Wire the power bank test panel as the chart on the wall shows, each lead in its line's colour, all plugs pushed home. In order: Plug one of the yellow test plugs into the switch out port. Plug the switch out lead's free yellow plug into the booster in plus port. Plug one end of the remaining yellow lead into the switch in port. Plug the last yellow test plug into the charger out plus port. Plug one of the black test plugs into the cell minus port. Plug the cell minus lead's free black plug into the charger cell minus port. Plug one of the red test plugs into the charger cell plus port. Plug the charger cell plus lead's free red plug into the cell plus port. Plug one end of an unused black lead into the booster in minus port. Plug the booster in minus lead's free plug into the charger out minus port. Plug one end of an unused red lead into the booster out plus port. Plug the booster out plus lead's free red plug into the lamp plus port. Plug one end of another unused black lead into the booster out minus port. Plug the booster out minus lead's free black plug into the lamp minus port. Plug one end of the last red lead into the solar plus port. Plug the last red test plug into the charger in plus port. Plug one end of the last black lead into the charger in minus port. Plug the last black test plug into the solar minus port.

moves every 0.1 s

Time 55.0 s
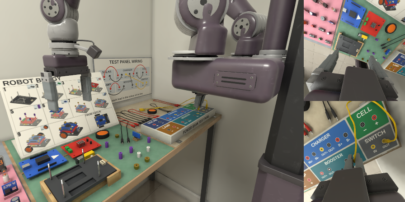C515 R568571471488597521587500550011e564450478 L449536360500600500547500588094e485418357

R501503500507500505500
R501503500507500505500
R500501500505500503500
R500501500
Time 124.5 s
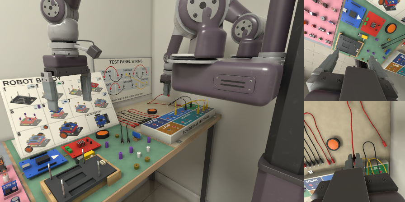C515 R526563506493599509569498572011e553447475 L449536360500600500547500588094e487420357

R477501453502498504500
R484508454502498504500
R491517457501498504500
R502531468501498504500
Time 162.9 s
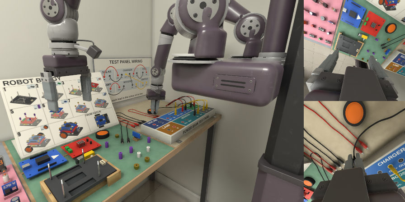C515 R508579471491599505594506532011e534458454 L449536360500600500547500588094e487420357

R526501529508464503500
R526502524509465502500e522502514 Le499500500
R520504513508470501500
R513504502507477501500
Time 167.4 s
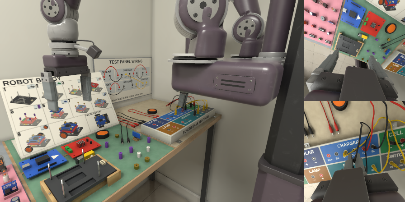C515 R545569468485598515568499573012e557444457 L449536361500600500547500588094e487420357

R502503499
hold
hold
hold
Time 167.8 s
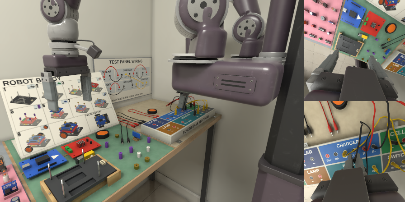C515 R545570468485598515568499573012e557445457 L449536360500600500547500588094e487420357

hold
hold
R501502500501500502490
R501504499503500504500
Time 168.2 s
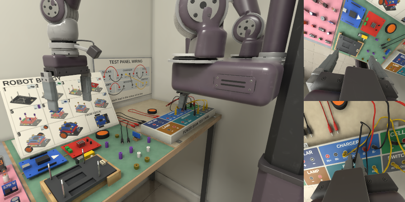C515 R545571468484598515568500573011e557446457 L449536360500600500547500588094e487420357

R502504499504500506500
R502503499504500505500
R498501502503500503500
R493500506
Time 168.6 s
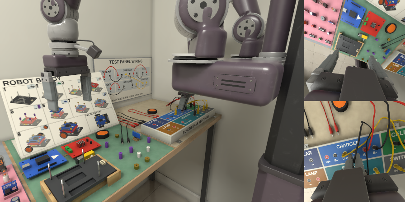C515 R544572469478595520568500573011e557448457 L449536360500600500547500588094e487420357

R492500508
R493499507
R495499505
R497499503
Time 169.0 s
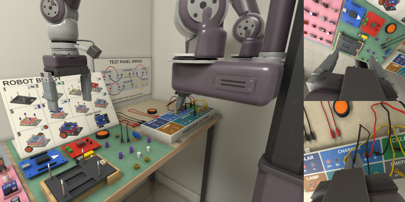C515 R541572471478595520568500573011e556449458 L449536360500600500547500588094e487420357

R499500502
hold
R501501500
R501502500
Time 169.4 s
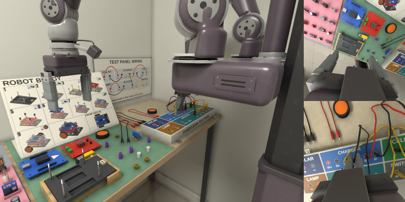C515 R541573472478595520568500573011e556449458 L449536360500600500547500588094e487420357

R501503500
R501504499
hold
R501502500
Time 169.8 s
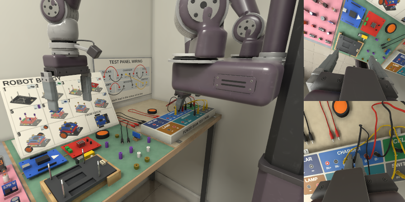C515 R541574472478595521568500573011e555450458 L449536360500600500547500588094e487420357

hold
hold
R501504500
R501508500
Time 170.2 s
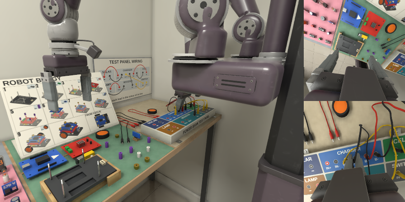C515 R541575472478595521568500573011e555451459 L449536360500600500547500588094e487420357

R501512500
R501514499
R501512499
hold
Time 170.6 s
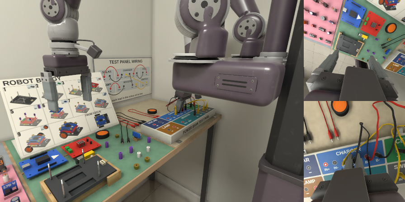C515 R541577472477595522568500573011e555453459 L450536360500600500547500588094e487420357

R501506500
R501504500
R501503500
hold
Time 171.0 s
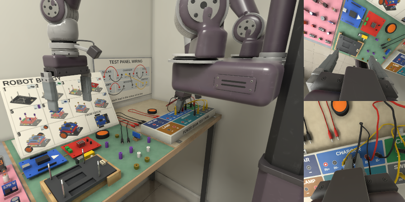C515 R541577472478595521568500573011e555453459 L449536360500600500547500588094e487420357

hold
R501501500
R500499500
R500498500
hold
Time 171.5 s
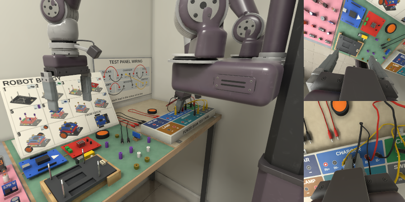C515 R541577472478595520568500573011e555453459 L449536360500600500547500588094e487420357

hold
R500498500500500501510
R500498500500500501508
hold
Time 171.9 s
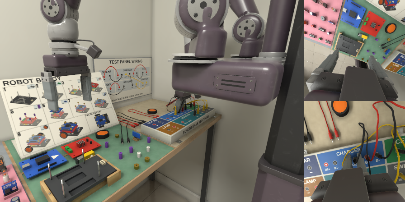C515 R540576472477595521568500573019e555453459 L449536360500600500547500588094e487420357

hold
R502494499
R502484499
R497473500
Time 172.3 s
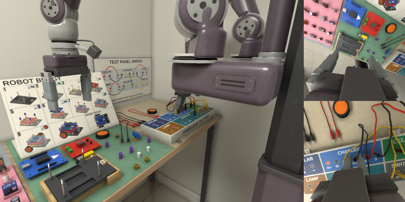C515 R541572472477595520568501573019e556450458 L449536360500600500547500588094e487420357

R490464500499499500500
R479467496498499500500
R466481490496499499500
R457494486494499498500
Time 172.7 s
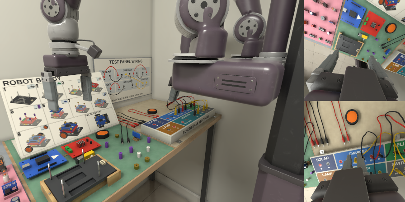C515 R530561469478596516567503574019e555439452 L449536360500600500547500588094e487420357

R454499484493499497500
R454501484494499496500
R455501483495499496500
R455501482495499496500
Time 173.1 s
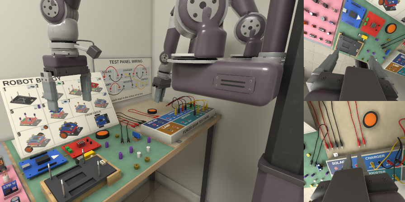C515 R510562463484598508567505574019e545441447 L449536360500600500547500588094e487420357

R455501481496498495500
R456505483496499495500
R457511485496499495500
R462520486497499495500
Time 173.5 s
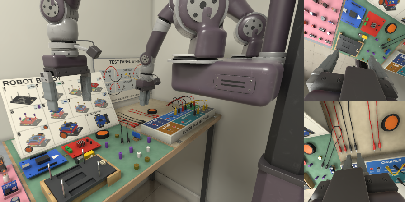C515 R491565456492600503566503575019e534449442 L449536360500600500547500588094e487420357

R467529488498499495500
R474532490498499495500
R480528493498499496500
R487519496
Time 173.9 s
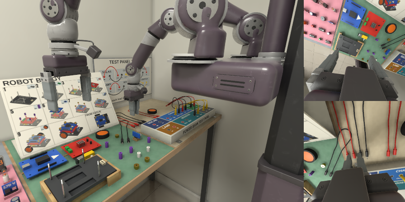C515 R480577452501600500565500576019e525467440 L449536360500600500547500588094e487420357

R495509498
hold
hold
R502499500500500500500
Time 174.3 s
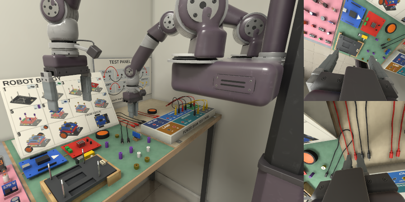C515 R480578452500600500565500576019e525470440 L449536360500600500547500588094e487420357

hold
hold
R506514497500501500500
R510527494
R508527495
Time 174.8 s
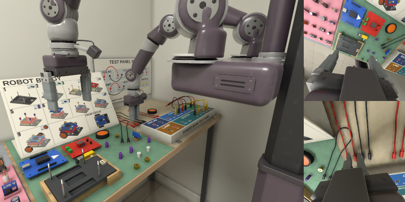C515 R481584451501600500566500575019e524474439 L449536360500600500547500588094e487420357

R503518498
R502511500
R502506500
hold
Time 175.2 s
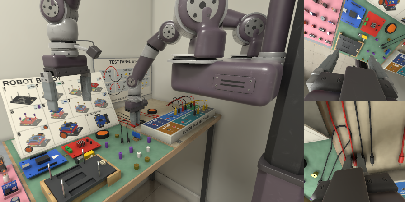C515 R482590450500600500566500575019e524479439 L449536360500600500547500588094e487420357

R501501500
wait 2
R501500500
R501499500500501500497
R501498500
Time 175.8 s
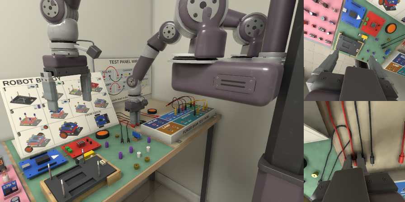C515 R482590450500600500566500575019e524479439 L449536360500600500547500588094e487420357

hold
R502498500500500500497
R502499500
R501499500500500500497
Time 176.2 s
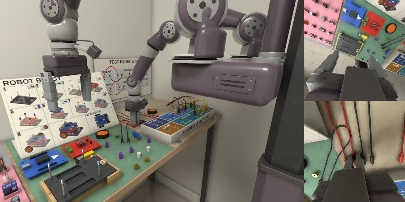C515 R482589450500600500566500575013e524478439 L449536360500600500547500588094e487420357

hold
hold
R502496500
R503482503500499502500
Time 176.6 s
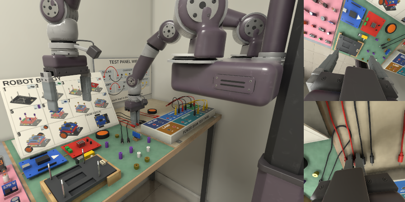C515 R482588451500600500566500575011e524478439 L449536360500600500547500588094e487420357

R506469507501498503496
R515473517502497504509
R525486527502497505500
R529495532503496506500
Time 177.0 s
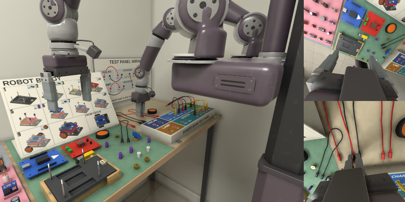C515 R489579459493600502563503578011e528465444 L449536360500600500547500588094e487420357

R530498531504496506500
R534501518504496506500
R535503504504496506500
R527505495504497505500
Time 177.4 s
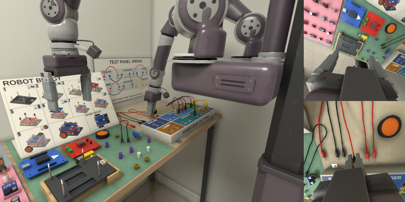C515 R503581465483598507558504582012e535460450 L449536360500600500547500588094e487420357

R517505493502498503500e512503495 Le499500500
R511501494501499502500
R508496495
R507493495
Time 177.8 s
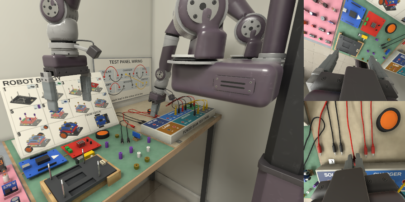C515 R506580463480598509556504582012e540460447 L449536360500600500547500588094e487420357

R508492495499500499509
R510491494
R509491495
R509493495
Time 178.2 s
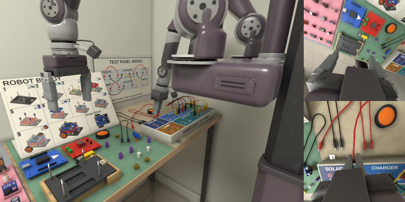C515 R510577461481598509557504582012e542456446 L449536360500600500547500588094e487420357

R508494496
R506495497
R504494498
R502487499
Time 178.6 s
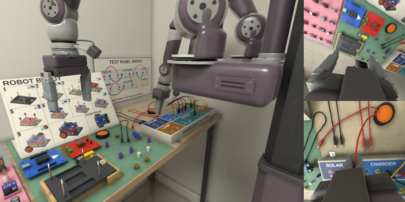C515 R511575459481598508557504582012e544454445 L449536360500600500547500588094e487420357

R502478499500499500500e501479500 Le501500500
R509467494501497500500e507468495 Le502501500
R519463486501494500500
R531474477501493499500e529474482 Le499500500
